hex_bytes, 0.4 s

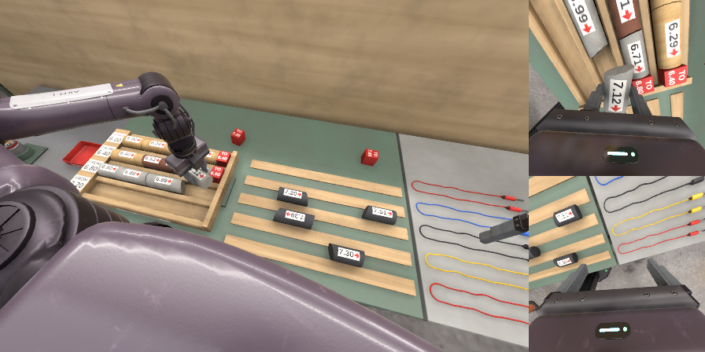R 485 396 88, 0 100 0, 90 0 -44, 110. L -212 541 355, 0 100 0, 60 0 80, 47. Base. Head 26 57. Camera 653, 0 84 54, 100 0 0

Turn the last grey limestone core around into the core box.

8008008008008008000008C56EA82B7FC7FA3BEBA4800800800800800
